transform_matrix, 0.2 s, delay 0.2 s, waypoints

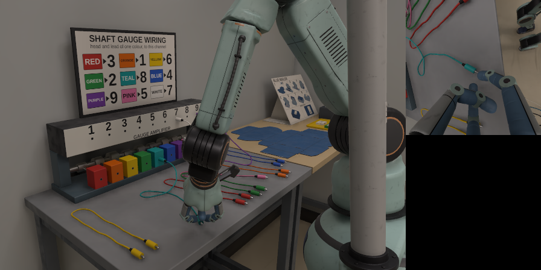R 275 205 893, 36 -36 -86, -61 60 -51, 26, tips 0 29 103, 15 8 146, -15 8 147. Base. Camera -174 737 1295, 62 -74 -27, -77 -64 1
matrix: -0.702 -0.614 0.360 0.275 -0.712 0.604 -0.359 0.205 0.003 -0.508 -0.861 0.893; gripper: 0.026; thumb: 0.000 0.029 0.103; index: 0.015 0.008 0.146; middle: -0.015 0.008 0.147
base: 0.000 0.000 0.000

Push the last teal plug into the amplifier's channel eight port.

matrix: -0.589 -0.696 0.411 0.275 -0.808 0.510 -0.294 0.198 -0.005 -0.505 -0.863 0.887; middle: -0.015 0.008 0.146
base: -0.001 0.000 0.000
